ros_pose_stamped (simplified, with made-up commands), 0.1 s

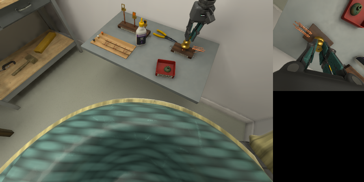R 676 -237 110, 1 0 -100, 0 100 0, 18. Base. Camera 113 4 506, 46 4 -89, 8 -100 0
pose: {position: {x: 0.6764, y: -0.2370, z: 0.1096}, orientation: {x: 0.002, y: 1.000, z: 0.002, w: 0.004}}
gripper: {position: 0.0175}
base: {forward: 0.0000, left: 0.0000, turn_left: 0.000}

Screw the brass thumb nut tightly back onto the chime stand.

pose: {position: {x: 0.6764, y: -0.2363, z: 0.1103}, orientation: {x: 0.236, y: 0.972, z: 0.005, w: -0.001}}
gripper: {position: 0.0000}
